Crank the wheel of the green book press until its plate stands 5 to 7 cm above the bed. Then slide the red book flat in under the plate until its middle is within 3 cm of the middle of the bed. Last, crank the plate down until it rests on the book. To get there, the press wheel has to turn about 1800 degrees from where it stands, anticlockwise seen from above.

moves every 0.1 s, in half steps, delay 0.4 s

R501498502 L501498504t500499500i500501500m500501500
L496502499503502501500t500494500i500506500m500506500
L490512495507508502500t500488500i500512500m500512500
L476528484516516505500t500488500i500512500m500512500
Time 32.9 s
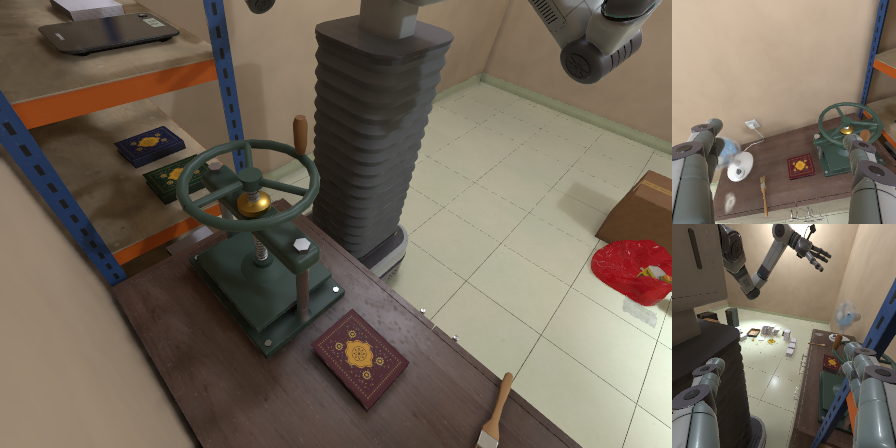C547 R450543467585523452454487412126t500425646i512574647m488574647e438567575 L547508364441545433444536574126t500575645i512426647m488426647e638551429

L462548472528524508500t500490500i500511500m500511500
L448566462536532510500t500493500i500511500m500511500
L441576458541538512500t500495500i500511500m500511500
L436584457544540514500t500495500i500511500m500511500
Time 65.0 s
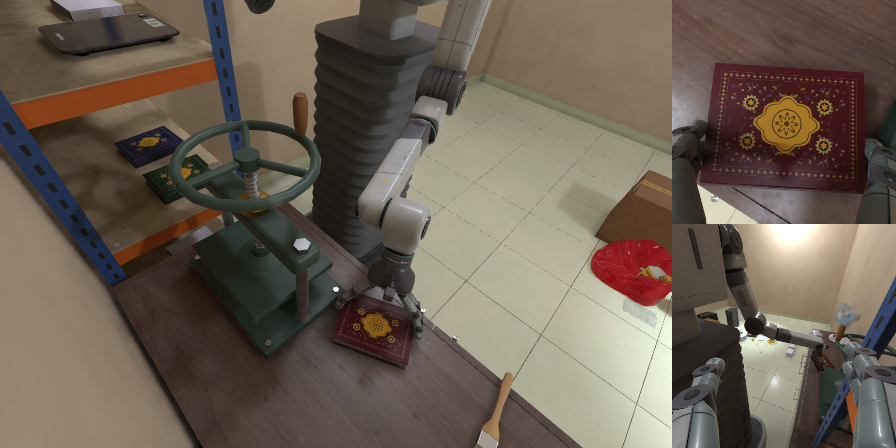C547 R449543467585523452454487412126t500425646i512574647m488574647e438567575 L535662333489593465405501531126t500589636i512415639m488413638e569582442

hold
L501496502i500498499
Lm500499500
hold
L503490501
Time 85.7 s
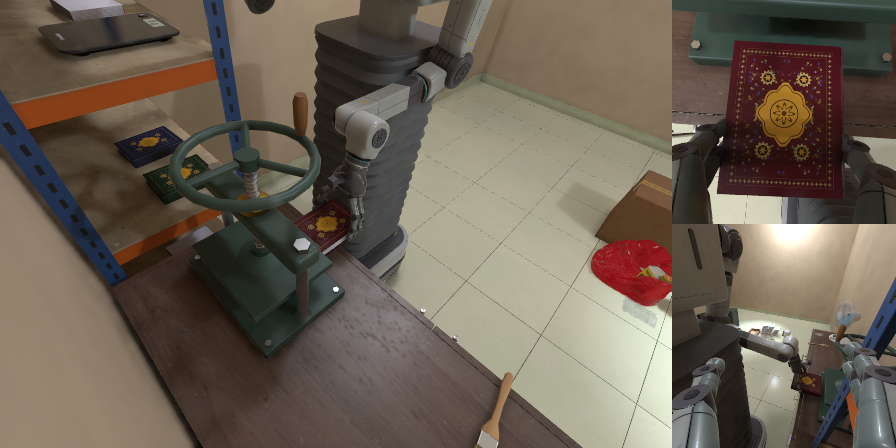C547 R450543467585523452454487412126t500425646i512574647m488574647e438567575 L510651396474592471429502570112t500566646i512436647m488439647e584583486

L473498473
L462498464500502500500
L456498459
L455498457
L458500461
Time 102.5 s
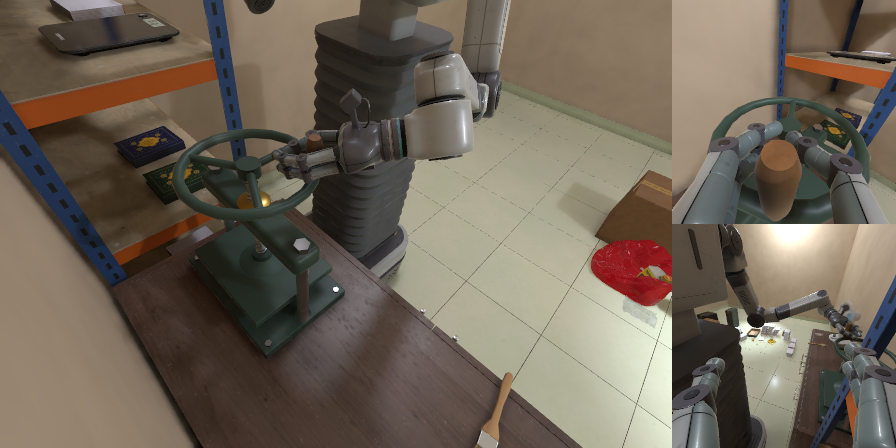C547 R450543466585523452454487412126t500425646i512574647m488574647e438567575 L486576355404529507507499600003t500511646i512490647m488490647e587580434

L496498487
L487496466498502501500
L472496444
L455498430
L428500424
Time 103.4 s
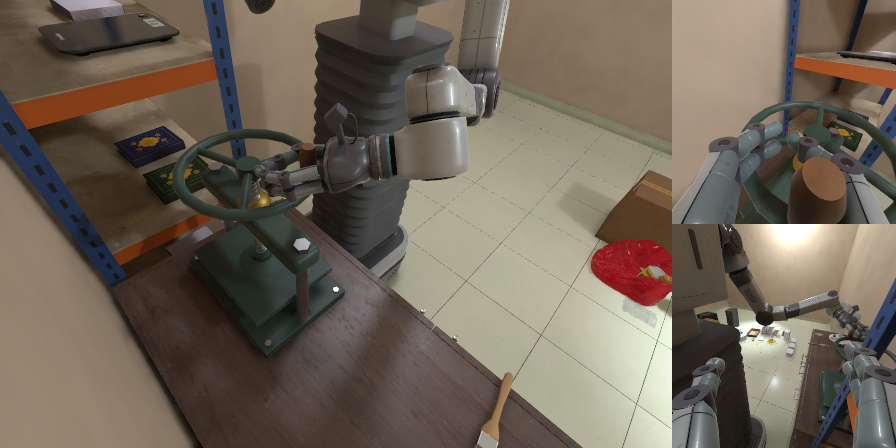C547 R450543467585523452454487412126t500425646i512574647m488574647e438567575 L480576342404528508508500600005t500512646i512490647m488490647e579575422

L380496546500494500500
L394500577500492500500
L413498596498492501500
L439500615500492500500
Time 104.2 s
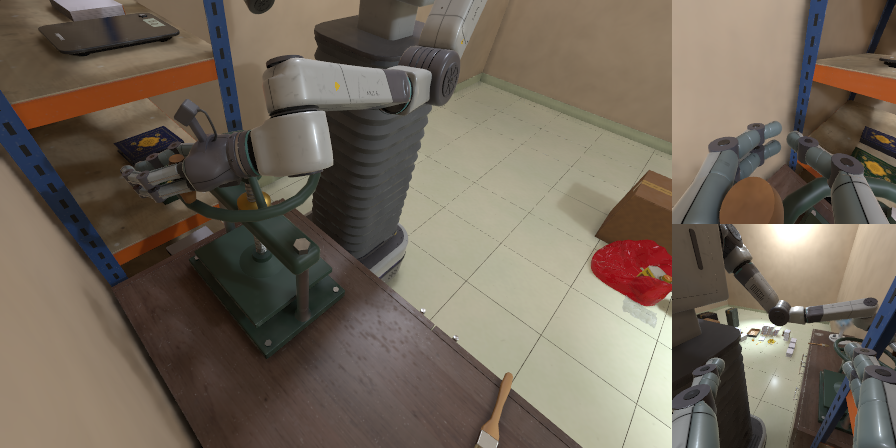C547 R449543467585523452454487412126t500425646i512574647m488574647e438567575 L436577343404529505505500600005t500512646i512490647m488490647e551566417

L583498598501496502500
L605500574
L620500551
L629500519500502500500
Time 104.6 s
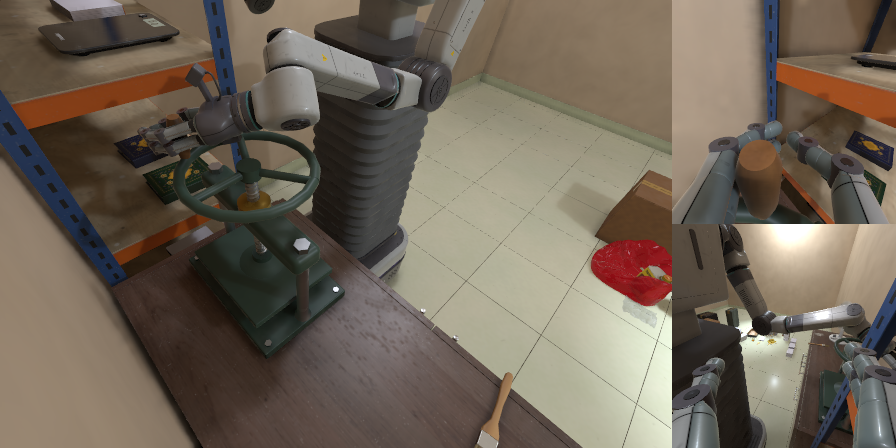C547 R450543467585523452454487412126t500425646i512574647m488574647e438567575 L433577369404530499499500600005t500512646i512490647m488490647e556578437

L633500490500504500500
L623500458500506500500
L611500432500508500500e562488462
L593500400498506501500t500494498
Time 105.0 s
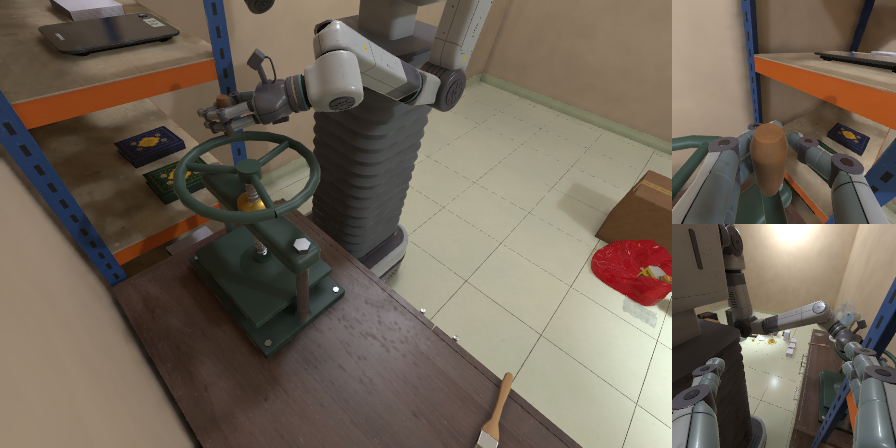C547 R449543467585523452454487412126t500425646i512574647m488574647e438567575 L453577386404529497497500600004t500512646i512490647m488490647e573585454

L571500378498506501500t500490497
L538500371501508502500
R502498499 L510498371501508502500t500499500
L477496379500506500500
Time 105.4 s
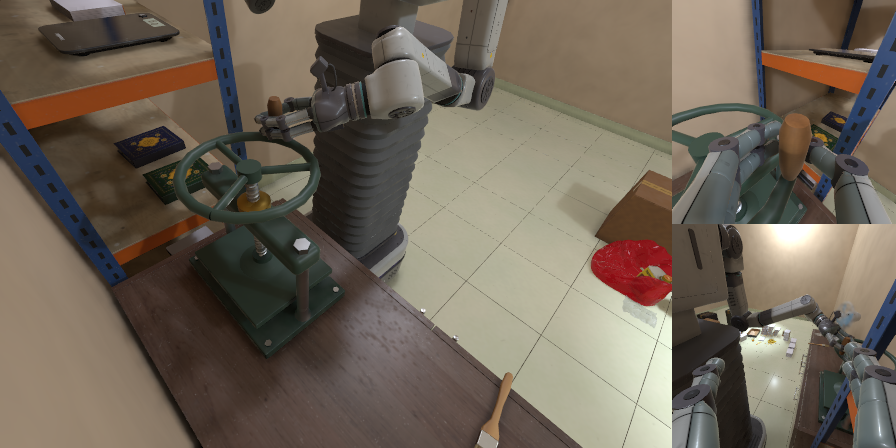C547 R450543467585523452454487412126t500425646i512574647m488574647e438567575 L478578381404529500500500600012t500519648i512490647m488490647e591585454

L449496390
L420496405t500501500
L401498424499500498500
L385500452
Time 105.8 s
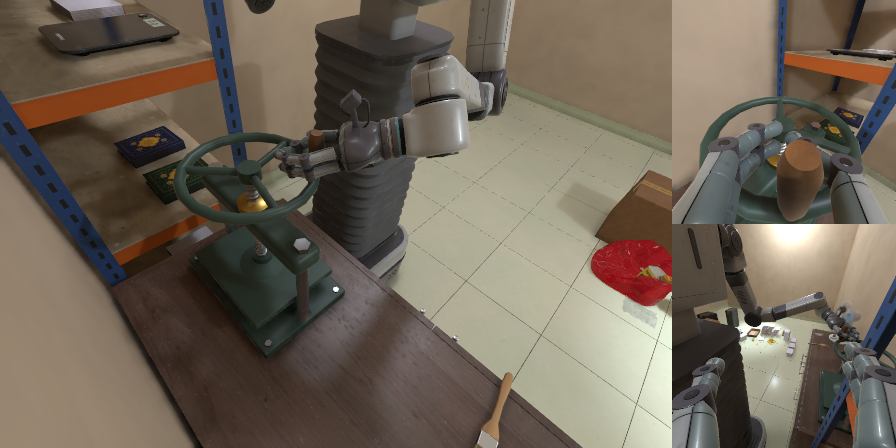C547 R450543466585523452454487412126t500425646i512574647m488574647e438567575 L487578354404528505505500600003t500510645i512490647m488490647e590580434

L371498477499496498500
L372500512
L378498540500494500500
L388500572500492500500
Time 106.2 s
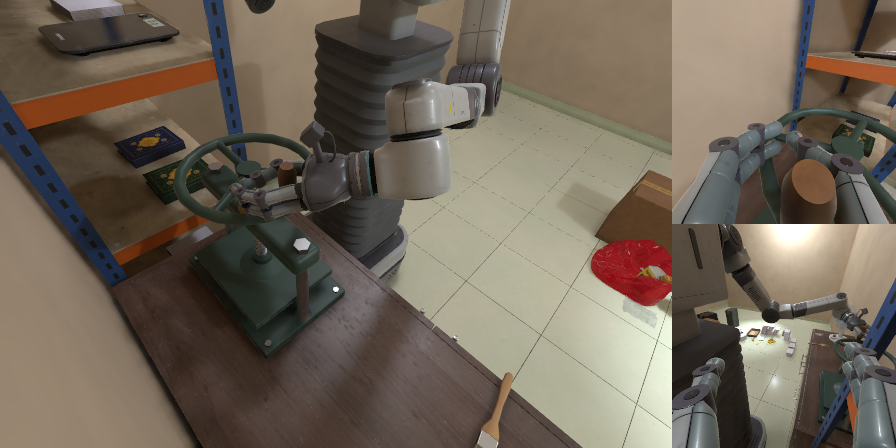C547 R450543467585523452454487412126t500425646i512574647m488574647e438567575 L475578336404528507507500600004t500511645i512490647m488490647e574570415

L408498594497490499500
L432498613498492501500
L460500628500492500500
L493498632500492500500e521564600
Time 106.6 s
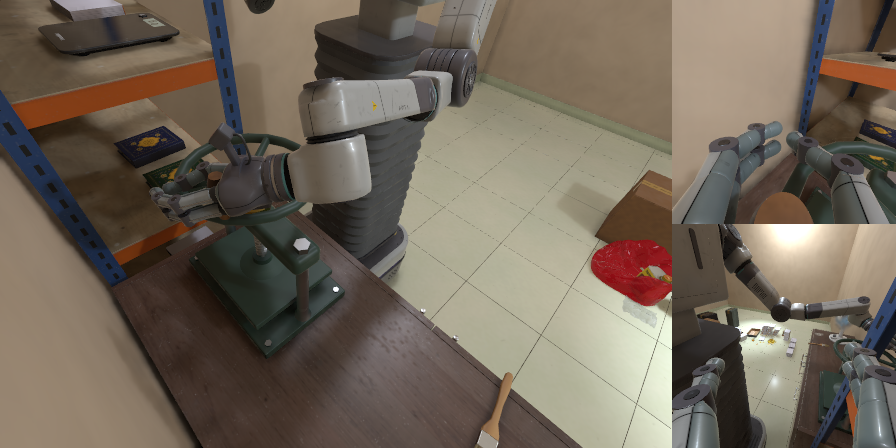C547 R450543467585523452454487412126t500425646i512574647m488574647e438567575 L446579334404529506506499600004t500511645i512490647m488490647e556563411

L523498627501492502500e536560604
L553500616501494502500e557552602
L576498598
L600500578500498500500
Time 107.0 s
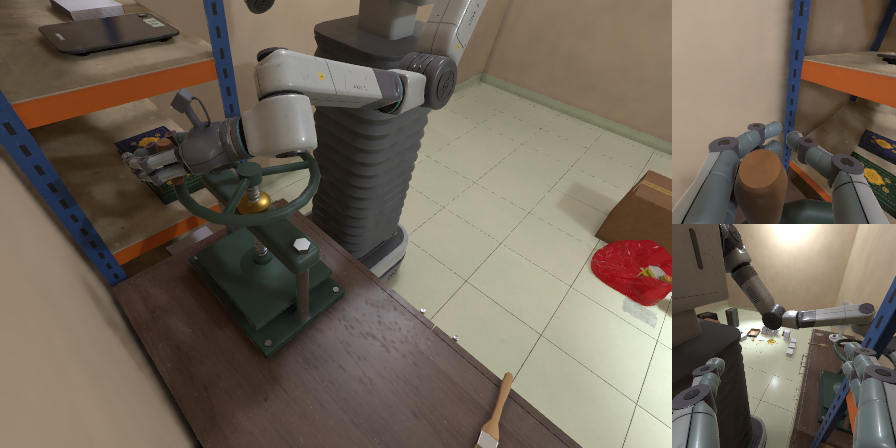C547 R449543467585523452454487412126t500425646i512574647m488574647e438567575 L431579355404529501501500600004t500511645i512490647m488490647e553572425

L618502558
L629500525500502500500
L633500497501504502500
L625500463501506502500
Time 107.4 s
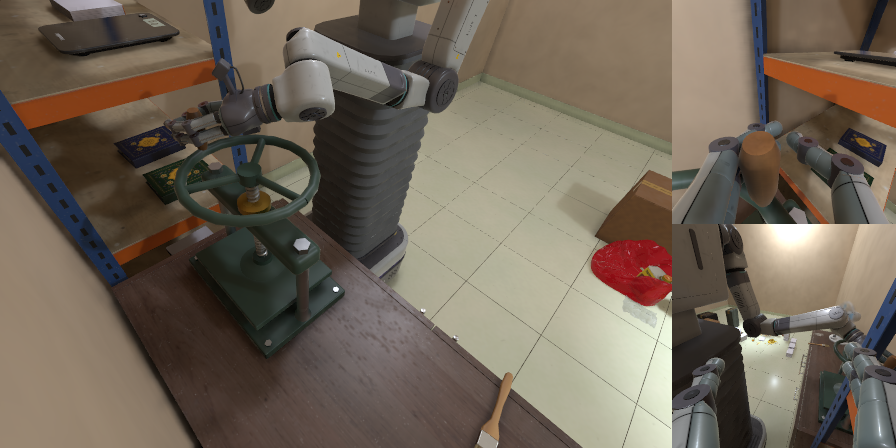C547 R449543467585523452454487412126t500425646i512574647m488574647e438567575 L440579379404529496496500600004t500511645i512490647m488489647e564583446

L613500438500506500500e570486468
L592498406498506501500e540484441
L569500386500506500500t500492498e518482423
L542500391500508500500e497480417
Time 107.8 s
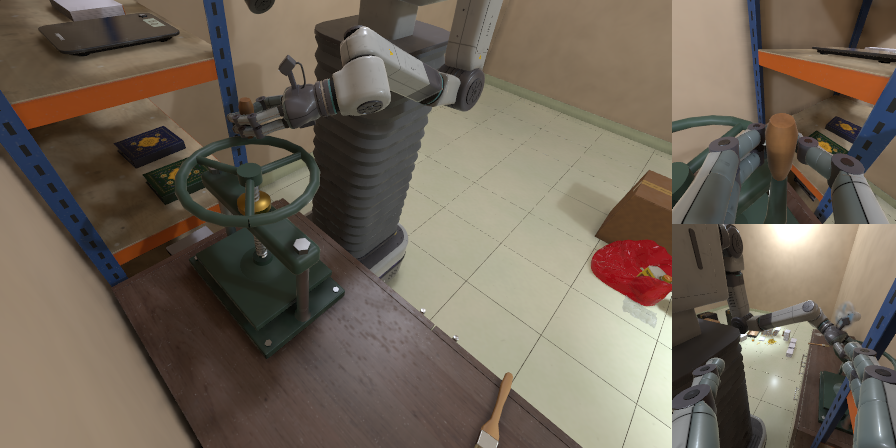C547 R450543467585523452454487412126t500425646i512574647m488574647e438567575 L465579385404529496496500600005t500512646i512490647m488489647e586585455

L520498404500506500500t500499500
L504496432
L498496459500502500500
L498496480
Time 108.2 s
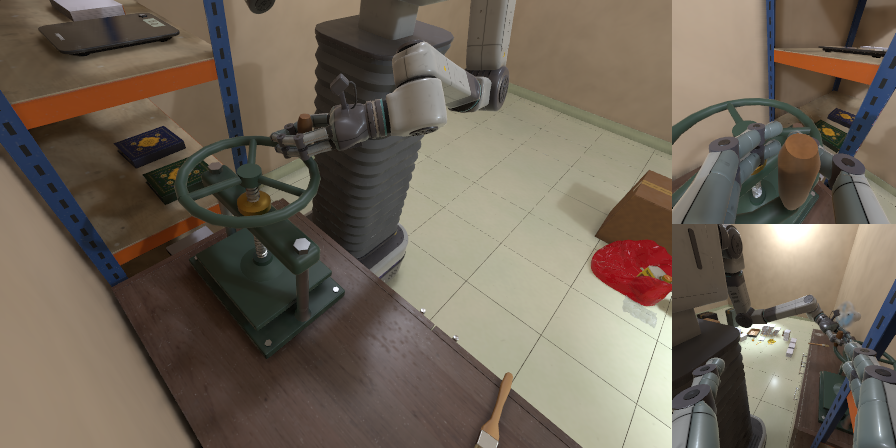C547 R450543467585523452454487412126t500425646i512574647m488574647e438567575 L484580370404529500500500600005t500512646i512490647m488490647e596582446

hold
hold
hold
L499498498
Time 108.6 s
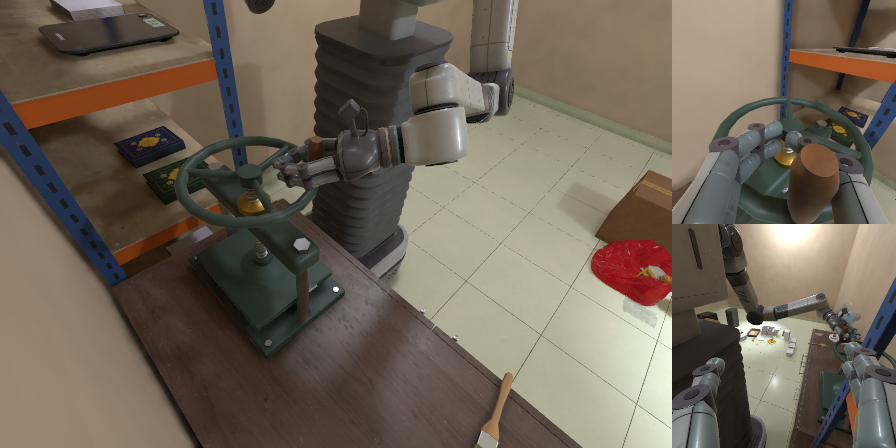C547 R450543467585523452454487412126t500425646i512574647m488574647e438567575 L486580354404529503504500600004t500511645i512490647m488490647e593579433

L498498494
L497496490
L496496489
L496498489
L496498489
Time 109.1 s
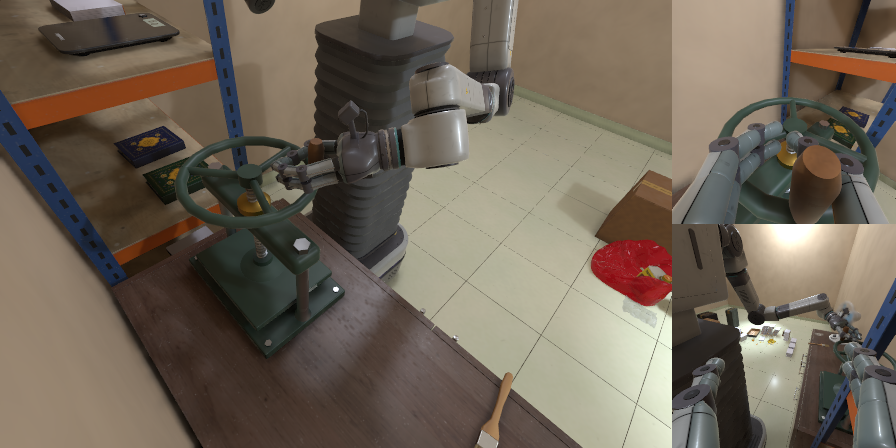C547 R450543467585523452454487412126t500425646i512574647m488574647e438567575 L486580353404529503503500600004t500511646i512490647m488490647e592579432

L495498489
L495498489500502500500
L494498487
L494498487
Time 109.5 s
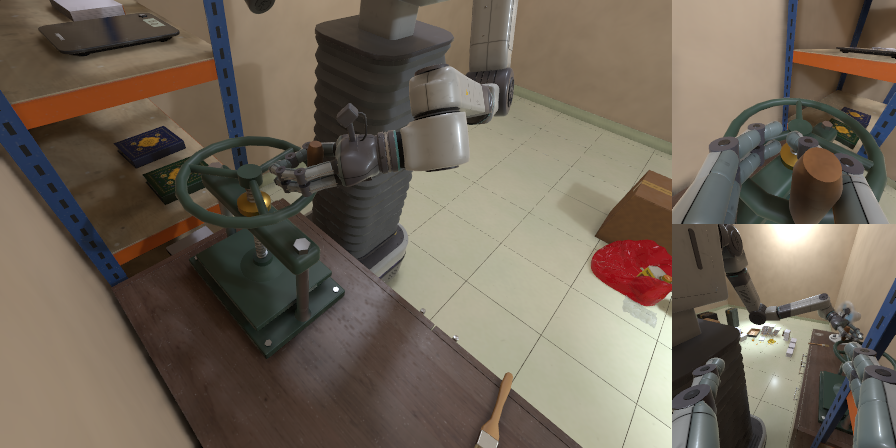C547 R450543467585523452454487412126t500425646i512574647m488574647e438567575 L486580351404529503503500600004t500511646i512490647m488490647e591578430

L492498488
L493496490
L490496488
L501498502
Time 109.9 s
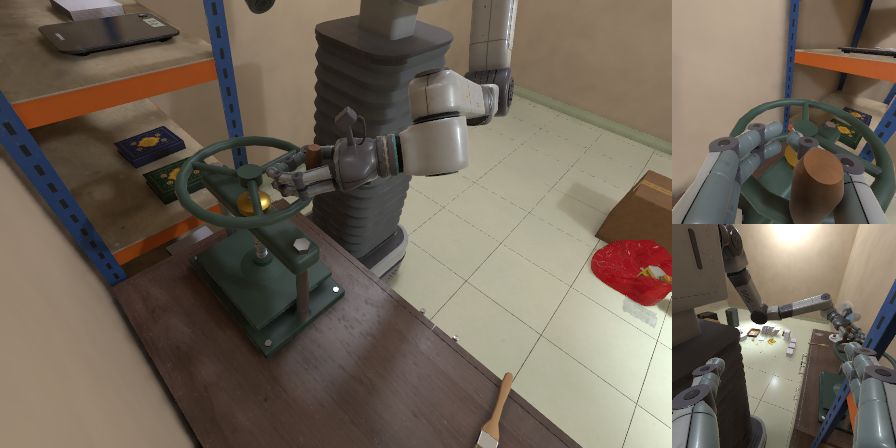C547 R450543467585523452454487412126t500425646i512574647m488574647e438567575 L485580349404529504504500600005t500512646i512490647m488490647e590577428

Lt500498499
Lt500498499
Lt500499500
hold
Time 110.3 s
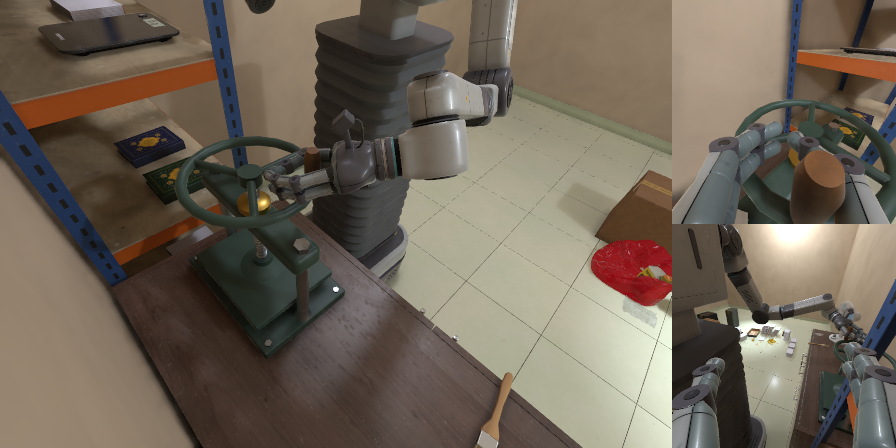C547 R450543467585523452454487412126t500425646i512574647m488574647e438567575 L484580347404529504504500600005t500512646i512490647m488490647e588577427

L501496504
L501494504t500503500i500497500m500498500
L503490510t500510500i500492500m500492500
L507480517t500514500i500486500m500487500
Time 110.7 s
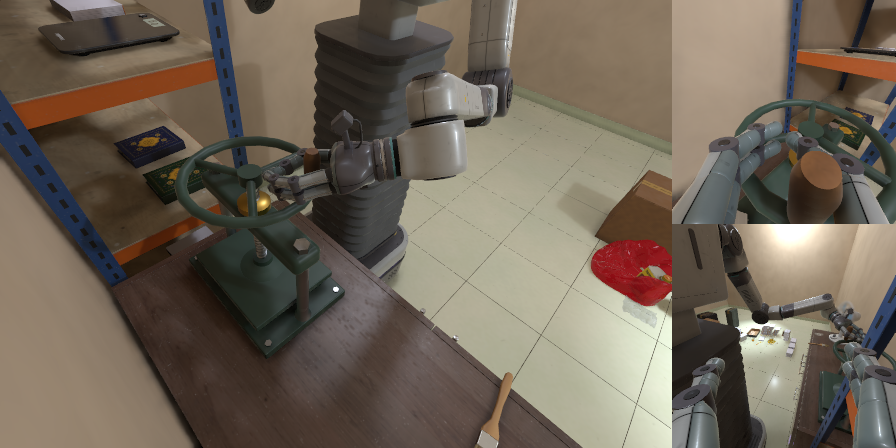C547 R449543467585523452454487412126t500425646i512574647m488574647e438567575 L484580347404529504504500600004t500511645i512490647m488490647e589577427

L508456520t500517500i500483500m500483500
L510432518t500518500i500481500m500481500
L516414512t500518500i500481500m500481500
L526410504499500498500t500518500i500481500m500481500
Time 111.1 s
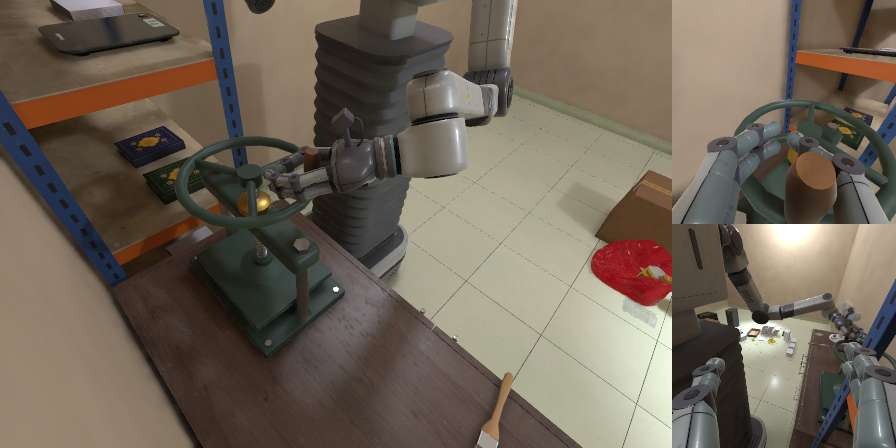C547 R450543467585523452454487412126t500425646i512574647m488574647e438567575 L484580348404529504504500600009t500514645i512488647m488488647e589577427

L555432502497500497500t500518500i500481500m500481500
L585462503496498495500t500519500i500481500m500481500
L606486505496498495500t500517500i500481500m500481500
L606494505496498495500t500520499i500481499m500481499
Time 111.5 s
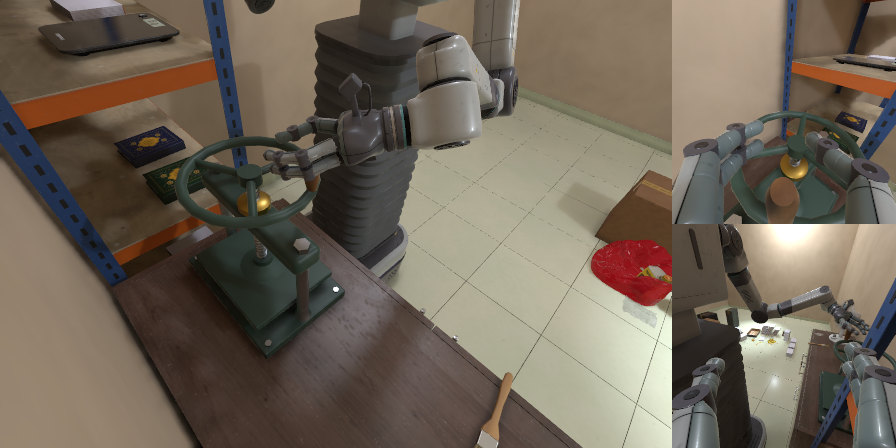C547 R450543467585523452454487412126t500425646i512574647m488574647e438567575 L486568351404529504504500600050t500535646i512467647m488467647e592576427

L597498503496500495500t500516500i500482499m500482499
L587498502496500495500
L559500503496500495500
L539498503t500504500m500498500
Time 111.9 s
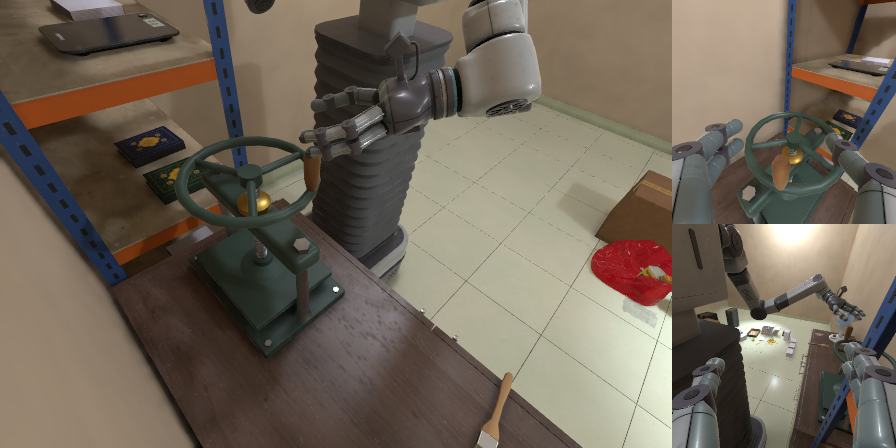C547 R450543467585523452454487412126t500425646i512574647m488574647e438567575 L499559351405532502502502600090t500554646i512447647m488447647e602574428

L518498503t500502499
hold
hold
Lt500501500
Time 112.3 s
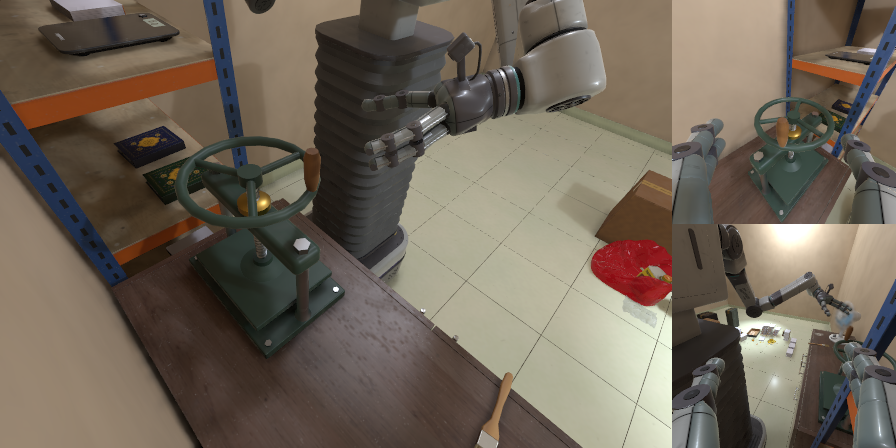C547 R450543467585523452454487412126t500425646i512574647m488574647e438567575 L518559351407536500502504600126t500572646i512427646m488427646e611573433

hold
hold
L499496504
hold
hold
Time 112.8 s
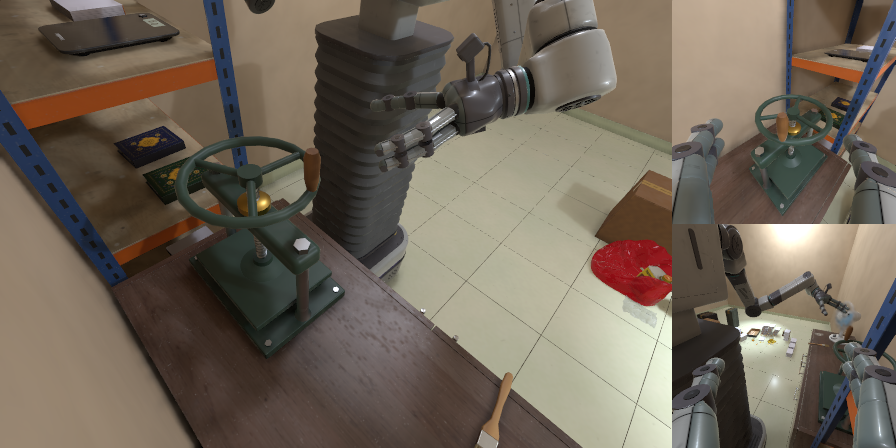C547 R450543467585523452454487412126t500425646i512574647m488574647e438567575 L521559351407536500502505600126t500575645i512426646m488426646e612573433

hold
hold
hold
hold
hold
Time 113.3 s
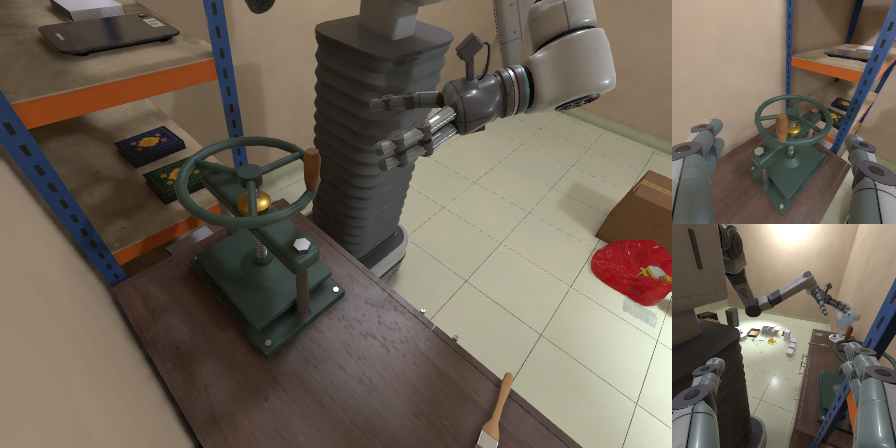C547 R450543467585523452454487412126t500425646i512574647m488574647e438567575 L521559351407536500502505600126t500576645i512426646m488426646e612573434

hold
hold
hold
hold
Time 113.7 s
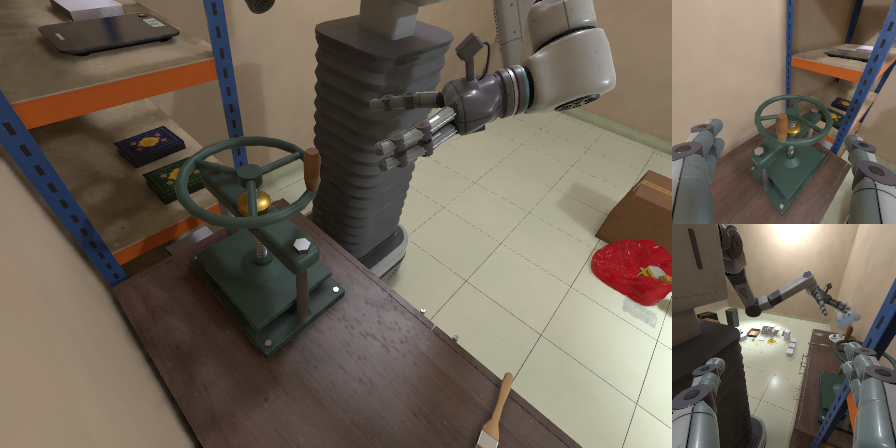C547 R450543467585523452454487412126t500425646i512574647m488574647e438567575 L521559351407536500502505600126t500576645i512426646m488426646e612573434

hold
hold
hold
hold
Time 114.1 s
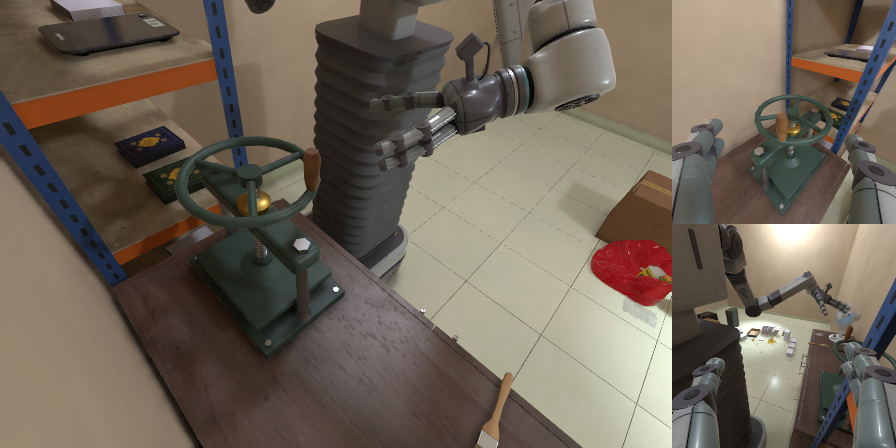C547 R450543467585523452454487412126t500425646i512574647m488574647e438567575 L521559351407536500502505600126t500576645i512426646m488426646e612573434

done
